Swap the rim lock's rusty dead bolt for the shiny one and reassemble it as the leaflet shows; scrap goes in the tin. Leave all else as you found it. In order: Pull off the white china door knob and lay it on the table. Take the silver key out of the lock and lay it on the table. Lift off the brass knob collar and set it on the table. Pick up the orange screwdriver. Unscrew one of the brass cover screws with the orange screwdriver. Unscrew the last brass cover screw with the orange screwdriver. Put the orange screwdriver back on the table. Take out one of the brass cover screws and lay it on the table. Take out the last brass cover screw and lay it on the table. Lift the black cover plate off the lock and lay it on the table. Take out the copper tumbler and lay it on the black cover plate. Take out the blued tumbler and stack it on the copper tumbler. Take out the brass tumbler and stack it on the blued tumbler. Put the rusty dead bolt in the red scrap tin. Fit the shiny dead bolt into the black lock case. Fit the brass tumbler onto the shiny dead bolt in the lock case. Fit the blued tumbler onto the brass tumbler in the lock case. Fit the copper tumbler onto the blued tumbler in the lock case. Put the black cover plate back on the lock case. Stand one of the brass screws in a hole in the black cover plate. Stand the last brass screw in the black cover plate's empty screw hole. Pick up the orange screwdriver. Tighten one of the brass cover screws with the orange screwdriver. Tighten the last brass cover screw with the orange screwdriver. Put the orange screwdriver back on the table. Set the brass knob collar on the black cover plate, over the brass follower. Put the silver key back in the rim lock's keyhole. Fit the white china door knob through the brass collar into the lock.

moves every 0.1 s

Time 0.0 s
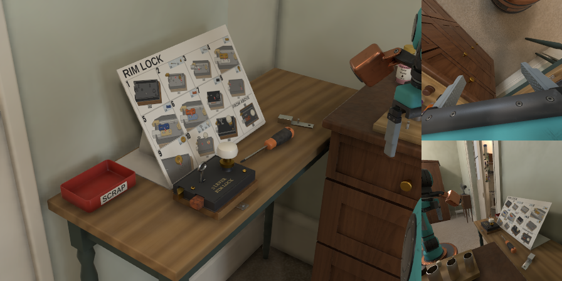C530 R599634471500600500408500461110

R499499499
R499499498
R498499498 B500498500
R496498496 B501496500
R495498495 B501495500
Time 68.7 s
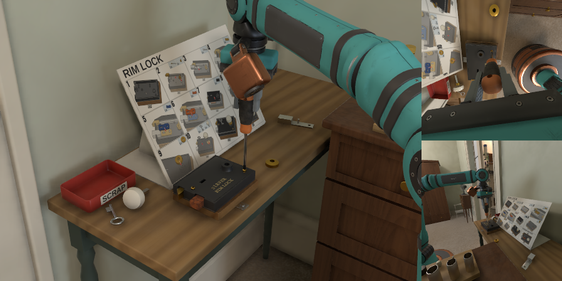C530 R520631508500600500595500468031

hold
hold
R501497498500477500500
R502493498500457500500
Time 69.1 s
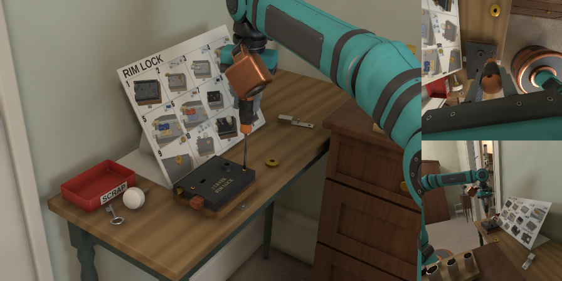C530 R520631508500600500595500469031

R501492498500473500500
R500493499500511500500
R498496500500547500500
R498498501500564500500
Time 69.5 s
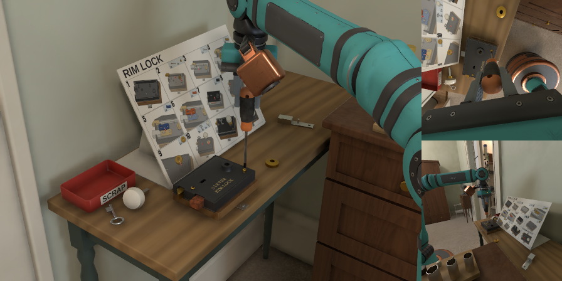C530 R520630508500600500598500478031

R498498501500570500500
R499499501500571500500
R499499502500571500500
R500499502500572500500
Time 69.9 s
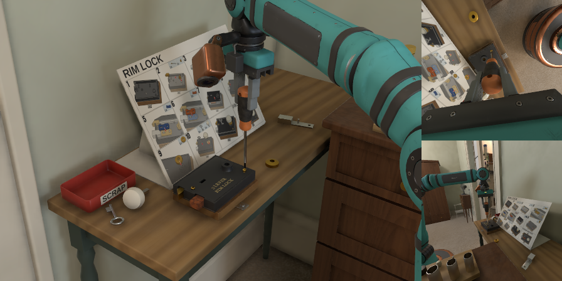C530 R519630509500600500552500415031

R501499502500572500500
R501499502501572500500
R502499502501572500500
R502498502501572500500
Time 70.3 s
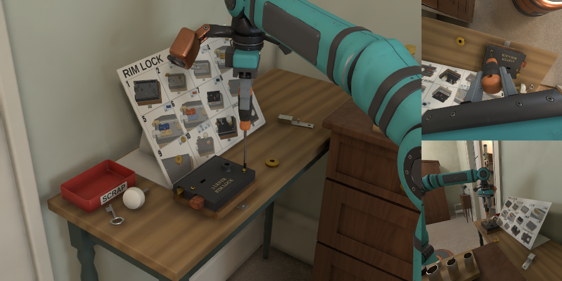C530 R520630509500600499484499401031

R503498501501572500500
R503498501500572500500
R503498500500572500500
R504499499500572500500
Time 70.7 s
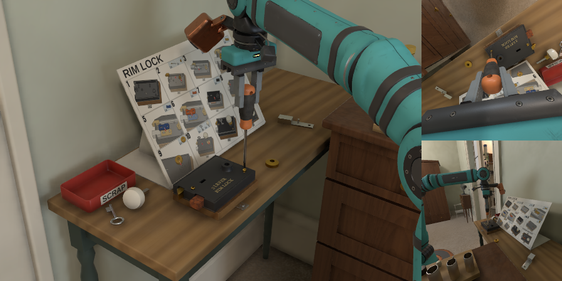C530 R520630510500600499417499444031

R504499499500572500500
R504499498500572499500
R503498498500572499500
R502499497500572499500
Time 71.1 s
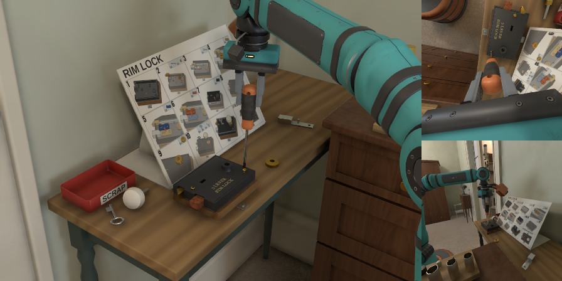C530 R521630510499600500405499532031

R502500496500571499500
R502502496500571499500
R501503496500572500500
R501503496500572500500
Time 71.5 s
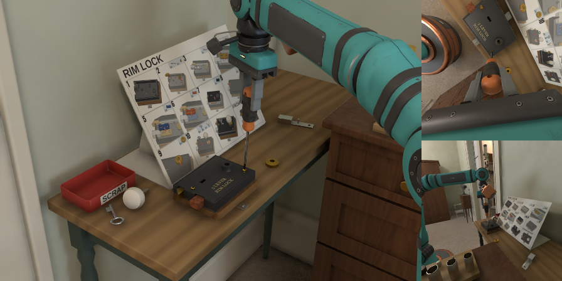C530 R522631509500600500458500591031

R500502496500572500500
R499501496499572500500
R499501498499551500500
R500500499499509500500
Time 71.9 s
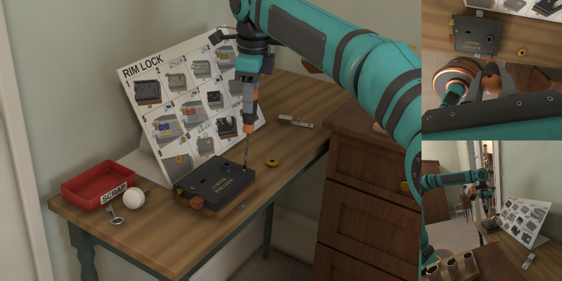C530 R522631508500600500527500596031

R501500500500468500500
R501500501500442500500
R501500502500431500500
R501500502500428500500
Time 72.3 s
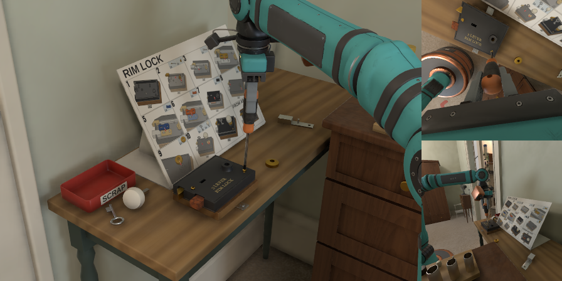C530 R522631509500600500489500599031

R500500502500427500500
R500500501500427500500
R499500501500426500500
R499500501500426500500
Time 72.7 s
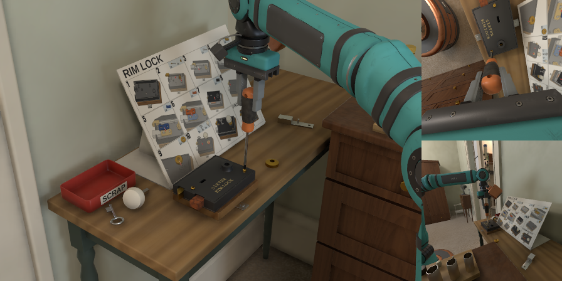C530 R521631510500600500420500560031

R498500501500427500500
R498500500500427501500
R498500500500427501500
R498500499500427501500
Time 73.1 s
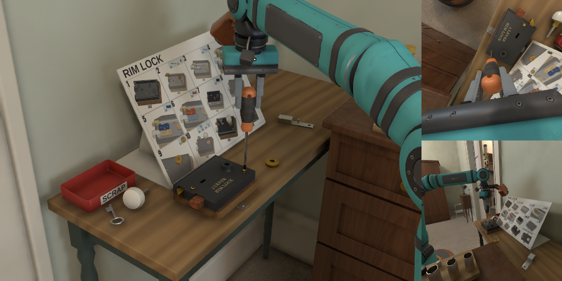C530 R521631510500600500402500482031

R497500498500427500500
R497500498500428500500
R498500497500428500500
R498500497500428500500
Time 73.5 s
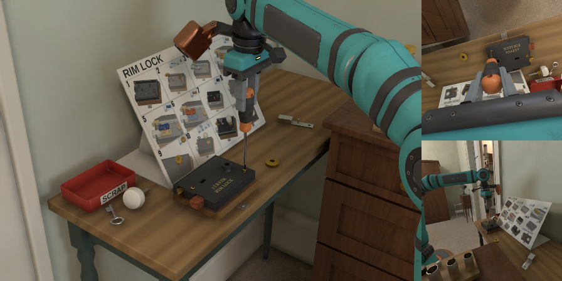C530 R520631510500600501446500416031

R499500497500428500500
R499500497499427500500
R500500496499427500500
R501500496500427500500
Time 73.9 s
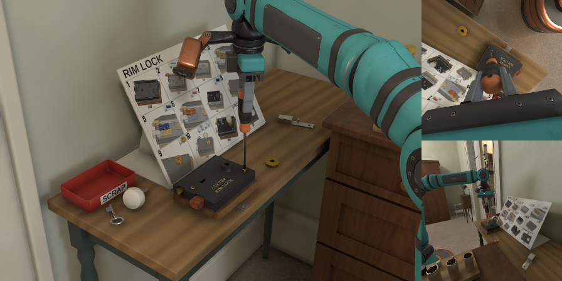C530 R519631509500600500514500401031

R501500496500428500500
R502500496500428500500
R502500497500435500500
R501500498500455500500
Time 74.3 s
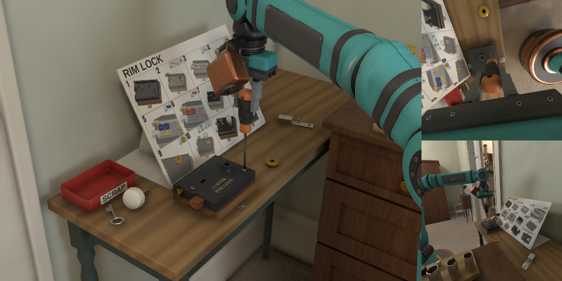C530 R520631508499600500582501442031

R501500498500476500500
hold
hold
hold
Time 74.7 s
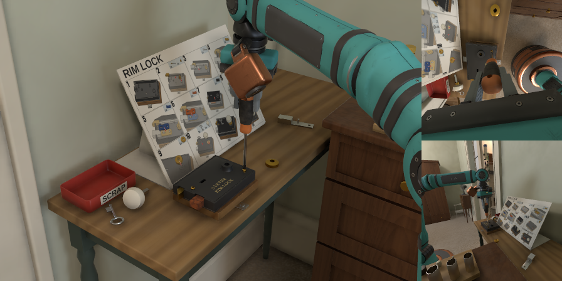C530 R520631508499600500595501469031

R500490499
R499482499500503500500
R496477496500518500500
R492480494500537500500
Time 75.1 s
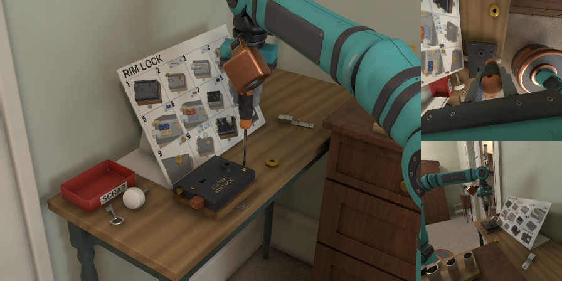C530 R520627508499600500593501464031

R488486491500553500500
R486491491500562500500
R485495490500567500500
R486496490500568500500
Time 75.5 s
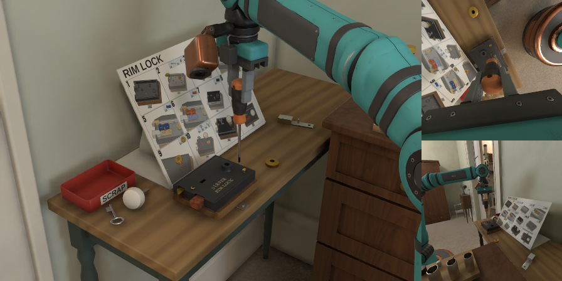C530 R515624505500600500553500415031

R486497490500569501500
R487498491500569501500
R488498491500569501500
R488499492500569500500
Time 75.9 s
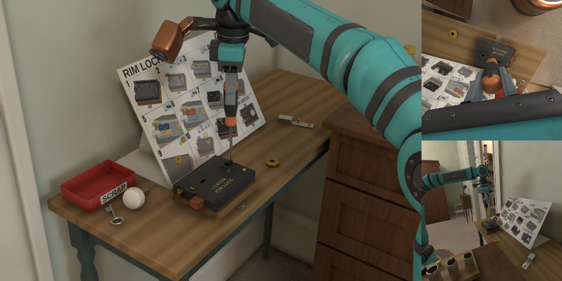C530 R511624502500600499478499402031

R488499492500569500500
R488499492500569500500
R488499492501569500500
R489499492501568499500
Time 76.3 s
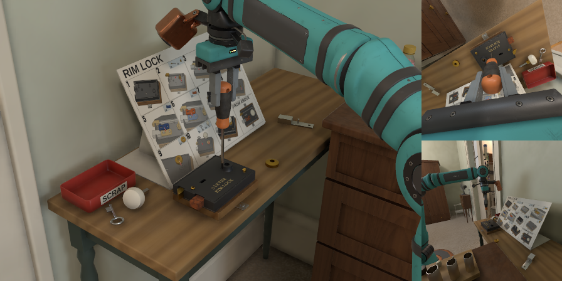C530 R507624500499600500416499446031

R489500492500568499500
R489500491500568500500
R488500492500569500500
R489500491500569500500
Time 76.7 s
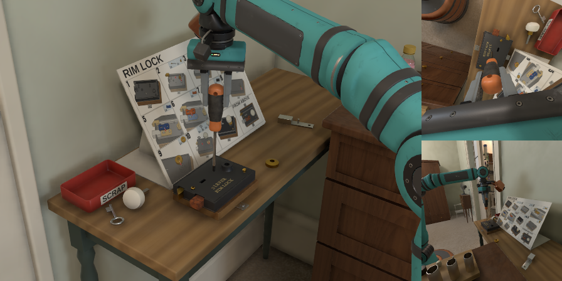C530 R503624498500600500402500521031

R488500491500569499500
R488501491500569499500
R487501491500569500500
R487502491500569500500
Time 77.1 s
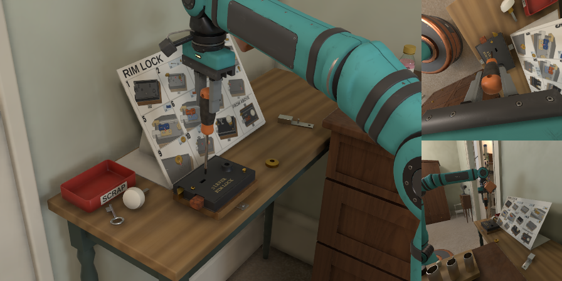C530 R499625495500600500445500584031

R487503491500569500500
R486505490500568500500
R487507490500566500500
R489509492499558500500
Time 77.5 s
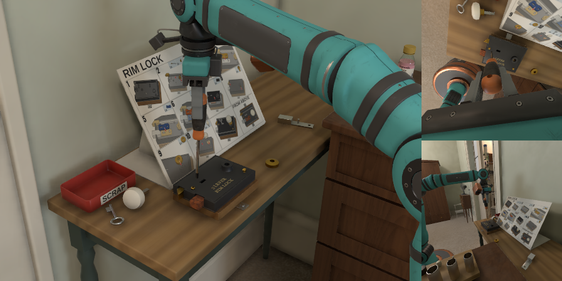C530 R494627492500600501519499598031

R492510494499546500500
R496509496499530500500
hold
hold
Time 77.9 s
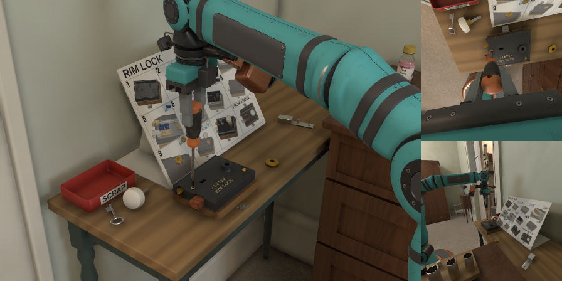C530 R492630491501600500557500582031

hold
R501498500
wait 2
R501498499500501501500
hold
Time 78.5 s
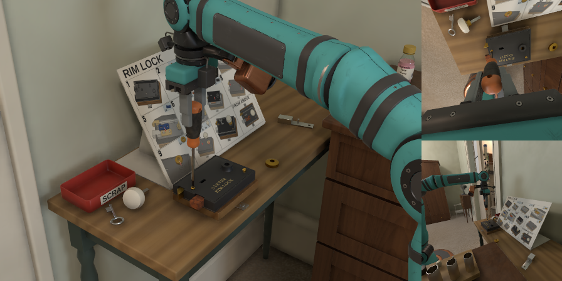C530 R492630491500600500559500581031

R502498500
hold
hold
R501499499
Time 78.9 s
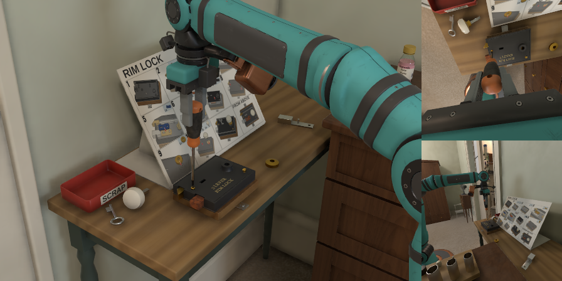C530 R492630491500600500559501581031

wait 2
R501500499
R501502499
R501504499
R501505499501496500500
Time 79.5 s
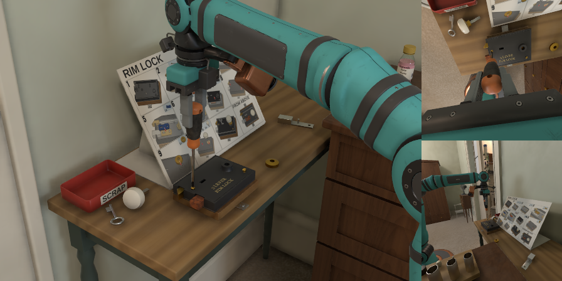C530 R492631491500600500559501581031

R502504499501477500500
R502502500500454500500
R502500501500437500500
R502500502500430500500
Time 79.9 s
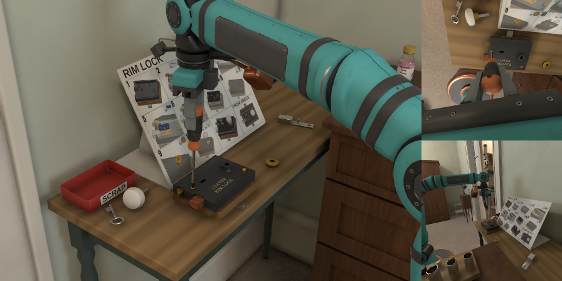C530 R492632491500600500523500597031

R501500502500428500500
R501500502500427500500
R500500502500427500500
R500500502500426500500
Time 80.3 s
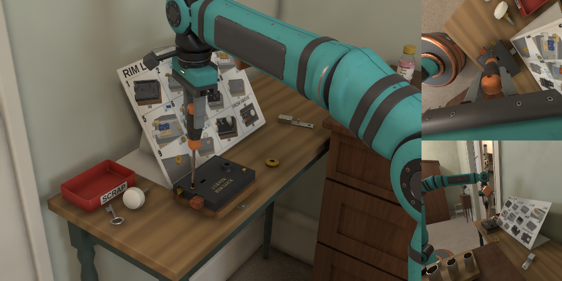C530 R492632492500600500445500583031

R499500501500426500500
R499500501500426500500
R498500500500427500500
R498500500500427500500
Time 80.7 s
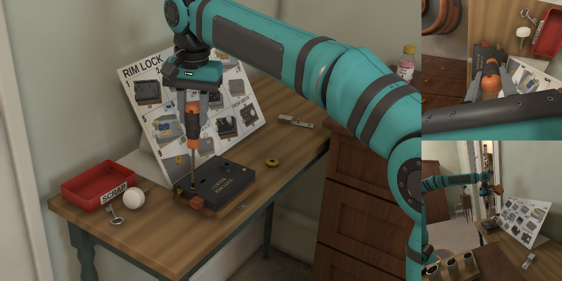C530 R492632493500600500401500515031

R498500500500427500500
R498500499500426501500
R498500499500426501500
R499500498500426500500
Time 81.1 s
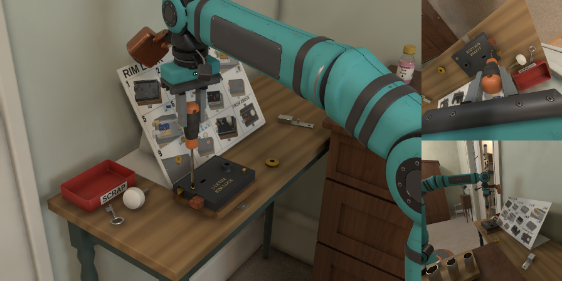C530 R491632493500600500422500437031

R499500498500427500500
R499500497500427500500
R500500497499427500500
R500500497499427500500
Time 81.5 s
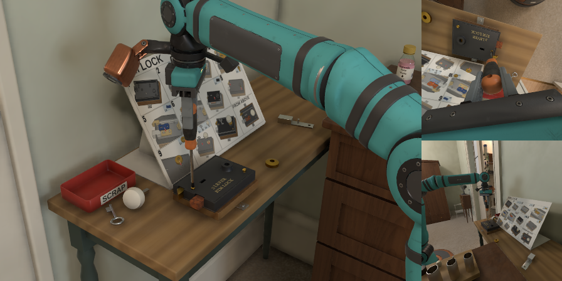C530 R490632492500600501494501400031

R501500497499427500500
R501500497500426500500
R502500496500426500500
R502500497500426500500
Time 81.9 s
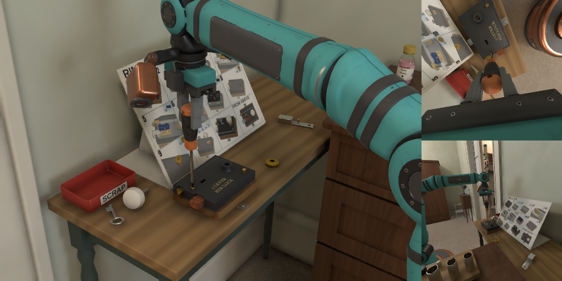C530 R490632491500600500570500428031

R503500497500428500500
R503500498500446500500
R502500499500468500500
R501500499
